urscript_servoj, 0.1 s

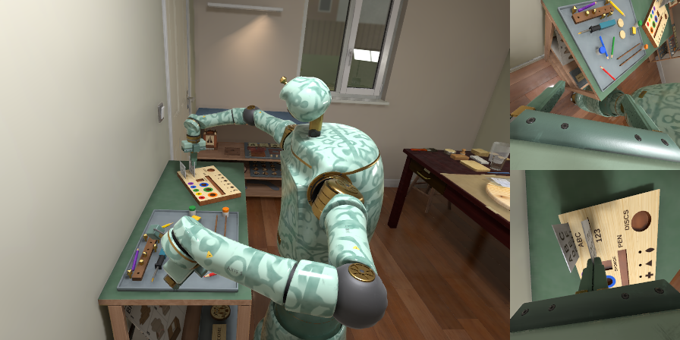R joints 111 68 -119 65 -106 89 -146, 499 -581 103, 2 -3 -100, -91 -42 -1, 0. L joints 117 80 -105 110 151 -86 8, 425 296 220, 2 -60 -80, -68 -59 43, 105. Torso joints 299. Base. Camera 367 873 735, -11 -90 -41, -99 10 6
servoj([1.9430, 1.1799, -2.0830, 1.1310, -1.8415, 1.5555, -2.5490]) # right
rq_move(254) # right
servoj([2.0343, 1.3889, -1.8259, 1.9281, 2.6412, -1.5005, 0.1443]) # left
rq_move(11) # left
set_torso([0.299])
set_base([0.000, 0.000, 0.0000])

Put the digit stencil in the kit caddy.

servoj([1.9365, 1.1800, -2.0812, 1.1357, -1.8403, 1.5475, -2.5406]) # right
